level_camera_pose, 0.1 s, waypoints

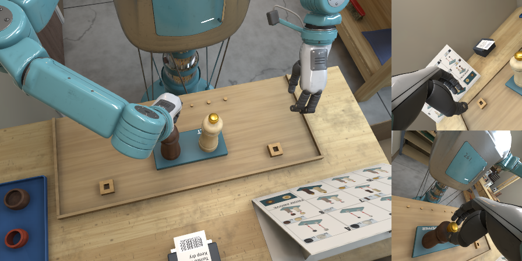R -46 612 286, -1 100 0, 41 0 91, 28, tips 15 25 124, 24 68 125, 6 69 125. L 249 571 342, 0 100 0, -13 0 99, 31, tips 15 -24 124, 24 -70 125, 7 -70 125. Base. Camera 819, 3 91 41, 100 -4 0
R489653321499600500541500591028t500500500i500500500m500500500 L562643336500600500487500599031t500500500i500500500m500500500 B500500500

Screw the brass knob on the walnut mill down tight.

R489653321499600500542500591019t501503500i500495500m500496500 L562642335500600500487500599032t501500500
